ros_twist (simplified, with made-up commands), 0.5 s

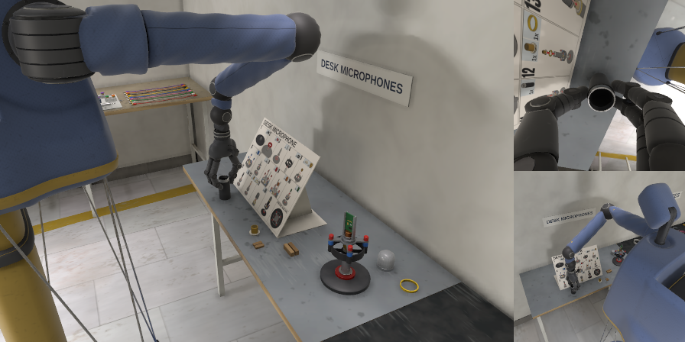R 595 94 72, -3 -1 -100, -100 -8 3, 36, tips 0 -29 176, 15 29 178, -15 29 178. Base. Camera -54 -1106 797, 49 74 -45, 82 -57 -3

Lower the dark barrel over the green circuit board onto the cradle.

twist: {linear: {x: 0.001, y: -0.021, z: 0.033}, angular: {x: 0.00, y: 0.00, z: 0.12}}
gripper: {position: 0.020}
thumb: {thumb_x: 0.000, thumb_y: 0.003, thumb_z: -0.001}
index: {index_x: 0.000, index_y: -0.004, index_z: -0.001}
middle: {middle_x: 0.000, middle_y: -0.005, middle_z: -0.001}
cmd_vel: {linear: {x: 0.000, y: 0.000}, angular: {z: 0.000}}
